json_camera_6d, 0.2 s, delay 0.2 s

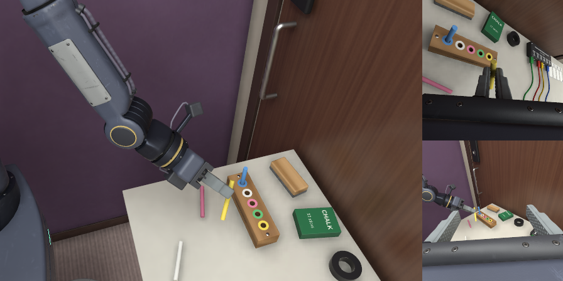R 33 212 279, 36 -56 75, 92 32 -21, 110. L 26 94 678, 72 56 41, 35 21 -91, 8. Camera 1490, 7 -67 -74
{"right": {"position": [0.033, 0.212, 0.279], "rotation": [0.118, -0.765, -0.633, 0.925, 0.317, -0.210], "gripper": 0.110}, "left": {"position": [0.026, 0.094, 0.678], "rotation": [0.596, -0.802, 0.046, 0.351, 0.209, -0.913], "gripper": 0.008}}

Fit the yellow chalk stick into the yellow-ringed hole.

{"right": {"position": [0.033, 0.212, 0.279], "rotation": [0.117, -0.765, -0.633, 0.925, 0.316, -0.210], "gripper": 0.110}, "left": {"position": [0.072, 0.110, 0.673], "rotation": [0.546, -0.671, -0.502, 0.013, 0.606, -0.795], "gripper": 0.006}}
